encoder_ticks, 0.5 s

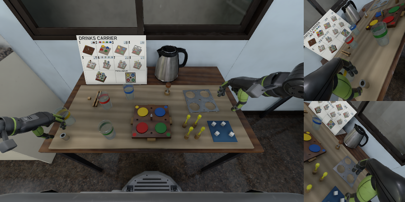R joints 76 87 -69 133 74 -64 35, 389 -297 218, 1 0 -100, 97 25 1, 60, tips 15 9 124, 24 84 125, 6 84 125, -10 41 66, -22 39 59. L joints 85 108 -105 121 97 -37 -26, 318 414 94, 1 0 -100, -87 50 -1, 35, tips 15 -22 125, 24 -72 125, 7 -72 125, -10 -40 66, -21 -39 60. Torso joints 384. Base. Head 0 52. Camera 95 1 586, 62 0 -78, 0 -100 0
2913,3039,1267,3565,2887,1317,2450,60,15,9,124,24,84,125,6,84,125,-10,41,66,-22,39,59,3011,3275,850,3419,3152,1632,1750,35,15,-22,125,24,-72,125,7,-72,125,-10,-40,66,-21,-39,60,384,0,0,2048,2047,2635

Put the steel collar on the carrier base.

2913,3039,1267,3565,2887,1317,2450,60,15,9,124,24,84,125,6,84,125,-10,41,66,-22,39,59,2999,3263,829,3408,3147,1662,1743,35,15,-21,124,24,-72,125,6,-72,125,-10,-40,65,-21,-39,60,384,0,0,2048,2047,2634
